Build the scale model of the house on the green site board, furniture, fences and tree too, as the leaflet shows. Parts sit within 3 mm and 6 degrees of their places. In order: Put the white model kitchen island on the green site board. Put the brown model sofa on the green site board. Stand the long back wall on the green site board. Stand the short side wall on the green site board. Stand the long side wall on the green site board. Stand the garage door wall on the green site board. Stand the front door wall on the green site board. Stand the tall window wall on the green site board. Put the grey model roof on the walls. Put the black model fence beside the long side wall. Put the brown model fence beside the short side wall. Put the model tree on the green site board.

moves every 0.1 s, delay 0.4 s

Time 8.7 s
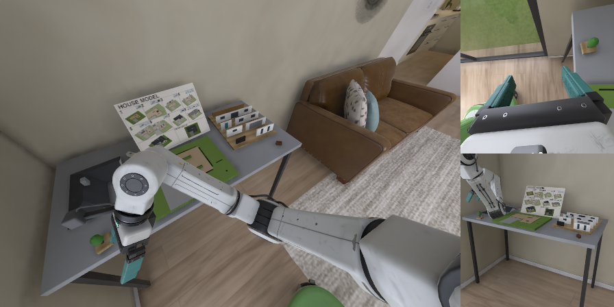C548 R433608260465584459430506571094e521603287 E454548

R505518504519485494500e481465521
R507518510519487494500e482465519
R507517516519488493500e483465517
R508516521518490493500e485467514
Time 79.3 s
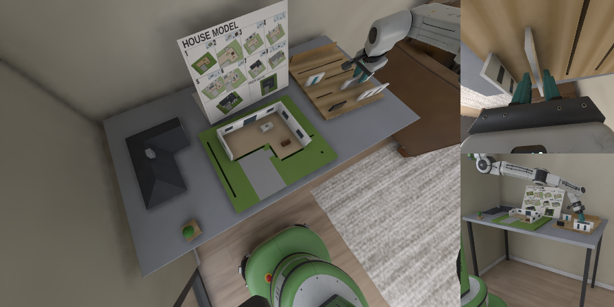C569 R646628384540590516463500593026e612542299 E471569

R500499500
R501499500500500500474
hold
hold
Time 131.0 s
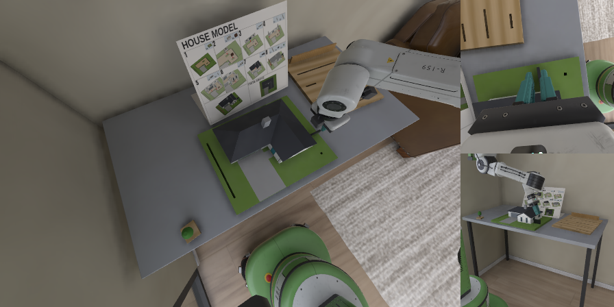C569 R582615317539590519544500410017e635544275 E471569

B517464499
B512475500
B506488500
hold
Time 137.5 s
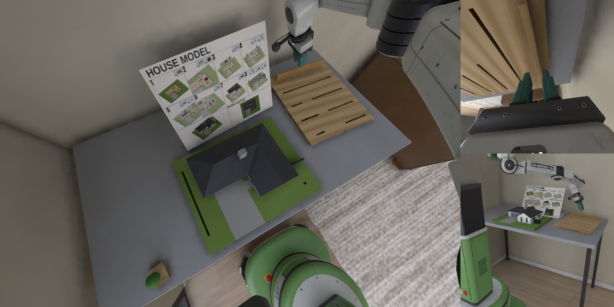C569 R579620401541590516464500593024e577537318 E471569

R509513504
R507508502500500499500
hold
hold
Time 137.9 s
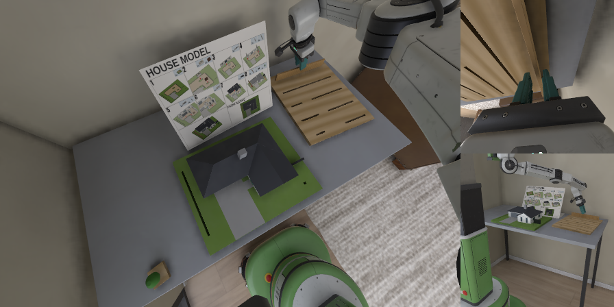C569 R584627403540590516463500593024e571544318 E471569

hold
R500500500500500500476
hold
hold
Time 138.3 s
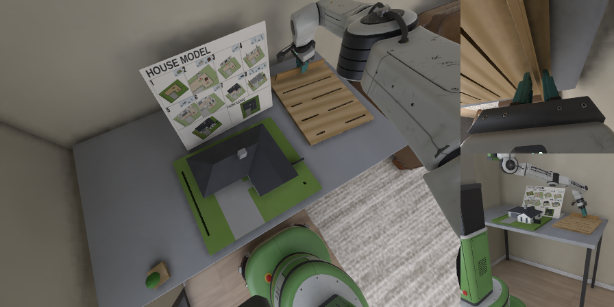C569 R586630404540590516463500593024e567547318 E471569

hold
hold
hold
hold
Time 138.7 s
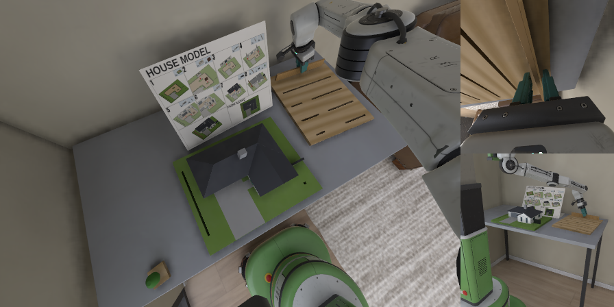C569 R586630404540590516463500593020e566547318 E471569

hold
hold
hold
R500491500
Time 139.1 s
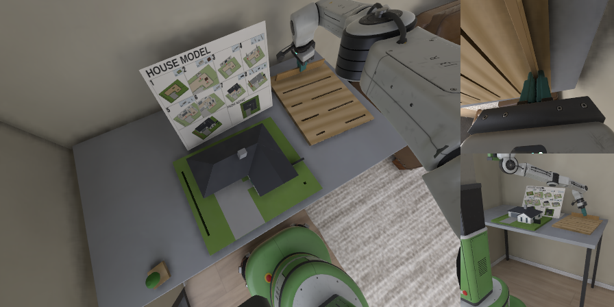C569 R586630404540590516463500593007e566547318 E471569

R500480500
R501466500
R501456499
R501451499
R500450499
R498451498
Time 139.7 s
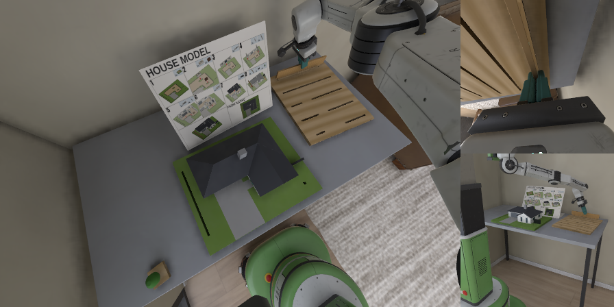C569 R586623404540590517463500593007e574541318 E471569

R496452495500499500500
R489462485500495500500
R482472473500491500500
R476483462499488500500
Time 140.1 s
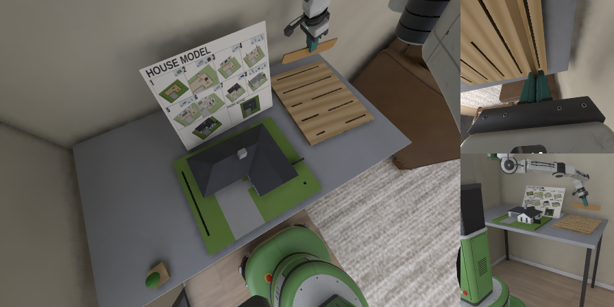C569 R586602404540590516463500593007e583526318 E471569

R469493454499486501500e530480484
R464501448499484501500
R462503445500483500500
R462503444500483500500
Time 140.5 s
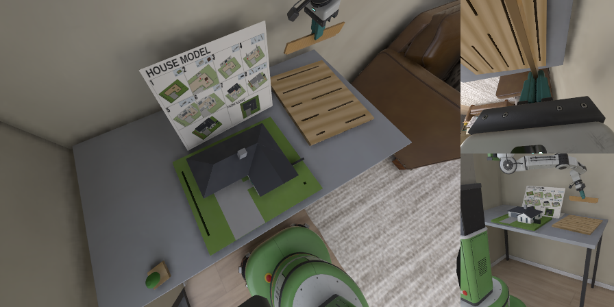C569 R579589394539590522452500588007e595511313 E471569

R461504443499483500500
R460504444499483500500
R460504444499483500500
R460504444499482501500
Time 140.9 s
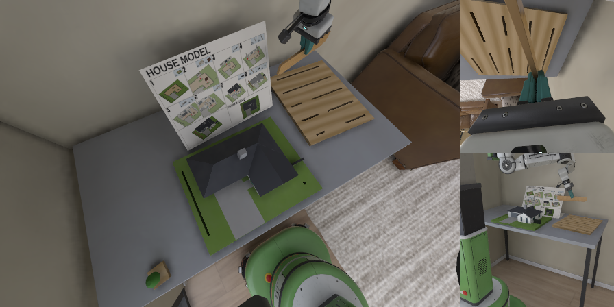C569 R563589371532590531432499573007e604504306 E471569

R459503444499482501500
R458503445500483500500e482500511
R457503446500483500500e473505515
R457503446499483500500e466507517
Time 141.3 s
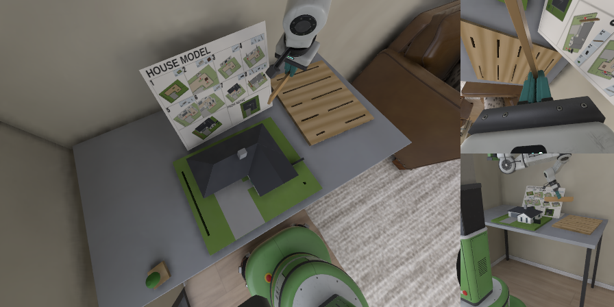C569 R546591347523590537416500554007e603499306 E471569

R456502446499483500500e458508519
R456503447500483500500
R455503448500483500500
R454503448500484500500
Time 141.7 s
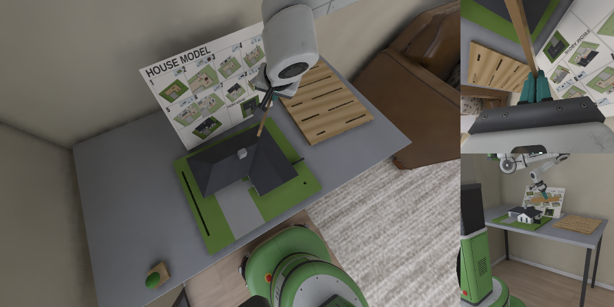C569 R527592324513590542405500530007e592500312 E471569

R454503448500484500500
R454503449499483500500
R454502449499483500500
R454502448500484500500e426519491
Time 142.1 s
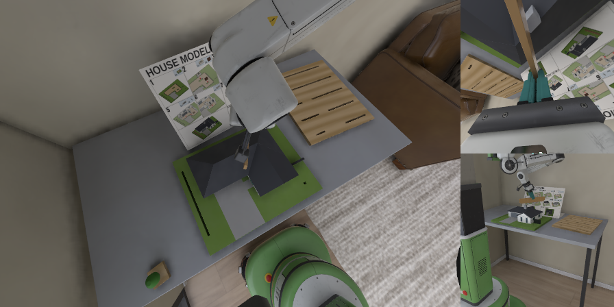C569 R508593302502590544400500506007e567505320 E471569

R454503448500484500500
R455505450500484500500
R458509453500484501500
R466517460500487501500
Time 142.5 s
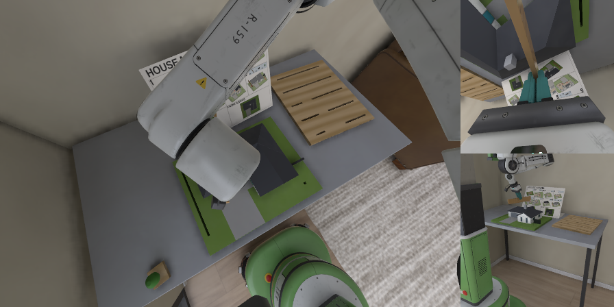C569 R487595280492590543402500481007e534512320 E471569

R478527473499491500500
R489535486499495500500
R496537495
R500536499
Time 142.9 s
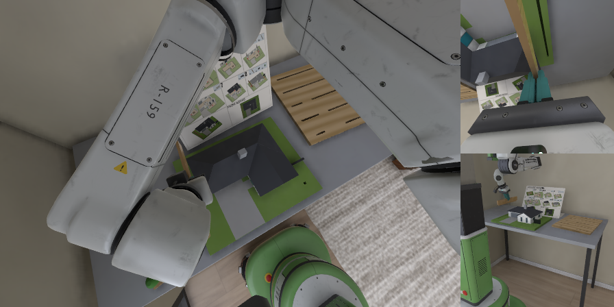C569 R469599261482590540408500460007e508519310 E471569

R502536500e501526498
R503533501e502524498
R502524501500499500500e502517498
R502514500e501509499
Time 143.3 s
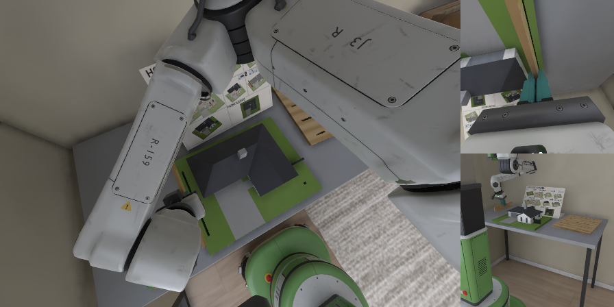C569 R466615257481590539410500456007e503529306 E471569

R501506501
hold
R500499500
hold
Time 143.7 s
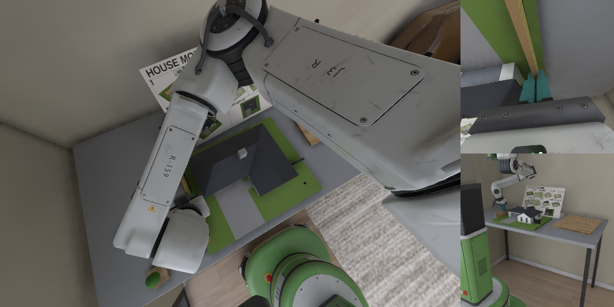C569 R467626258480590539411500455007e503537306 E471569

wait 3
R500500500500501500500
R500501499
R500502499
R500503500
R500505500
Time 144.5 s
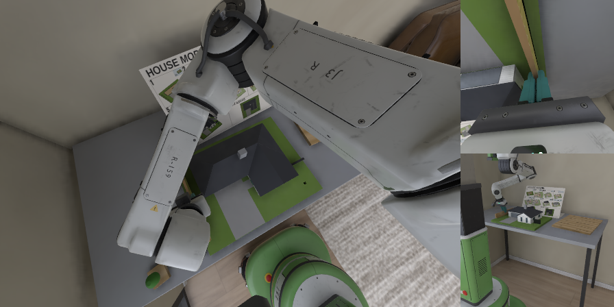C569 R467626258481590539411500455007e503537306 E471569

R500506500
R500505500
R501505499
R501504499
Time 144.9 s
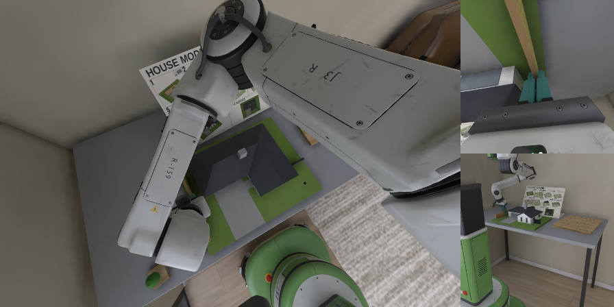C569 R467627258481590539410500456007e503539305 E471569

hold
hold
R500500499499500499510
R500499500
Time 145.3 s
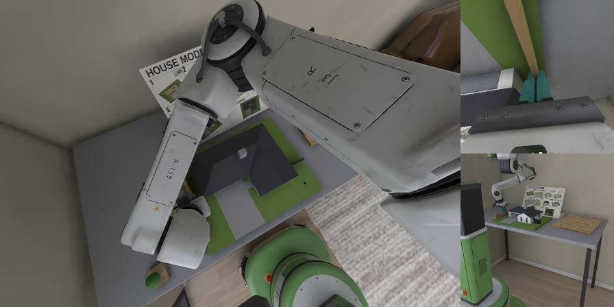C569 R467629258480589540410500456007e502540304 E471569

hold
hold
hold
hold
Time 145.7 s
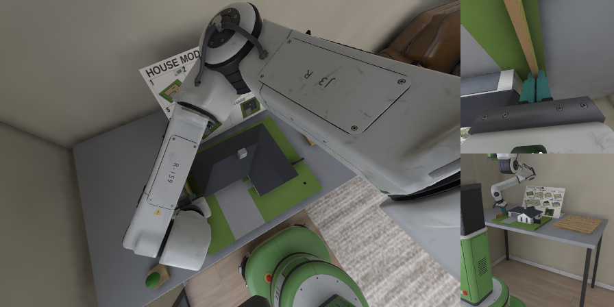C569 R467629258481589541410500456007e502540304 E471569

hold
R500492499
R500483499
R500470499499500500500
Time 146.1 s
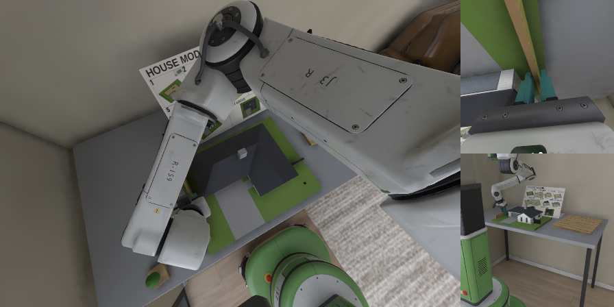C569 R467629258481590540410500456017e503539305 E471569

R499461496497501500531
R495464486493503498500
R490474476488505496500
R488487469485506495500e500511499
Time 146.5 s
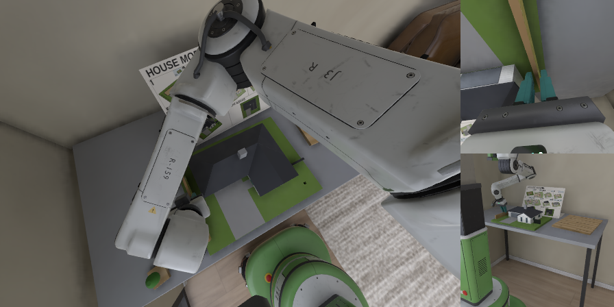C569 R467622257481590539410500456017e503535306 E471569

R487498468484506495500e500519498
R487505467483506495500
R486506467483506495500
R487507467483506496500
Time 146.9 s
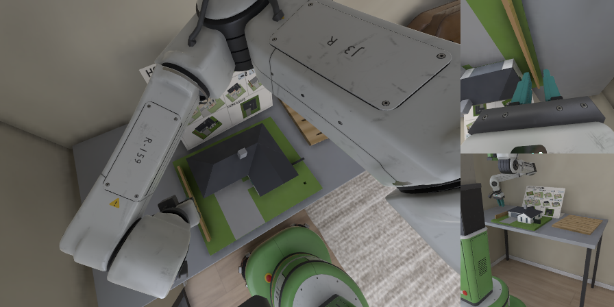C569 R463611249487596525408498462035e503532306 E471569

R487506466483506496500
R487506466483506495500
R486505467483506495500
R486505467483506495500
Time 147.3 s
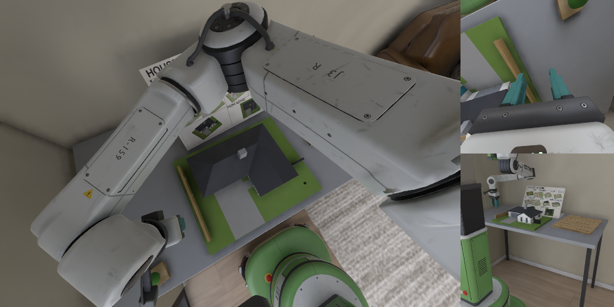C569 R457613235495600502404496472048e502541304 E471569

R487504467484506496500
R487505468484506496500
R487504470485506496500
R490503476487505497500
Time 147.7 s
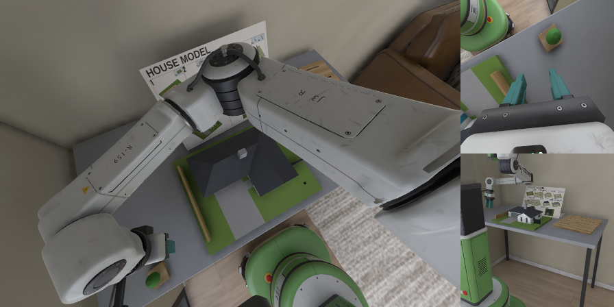C569 R451615220501597477402497481048e501552299 E471569

R493502483491503498500
R496501491495502499500
hold
hold
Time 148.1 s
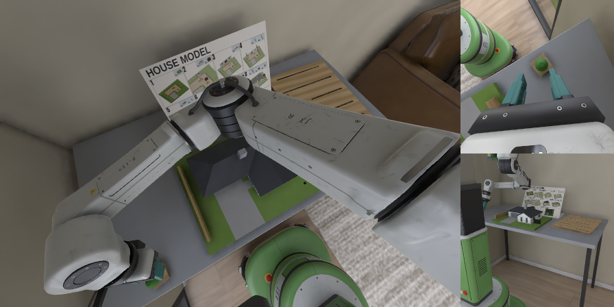C569 R446617208504590456401499490048e500562293 E471569

hold
hold
hold
hold
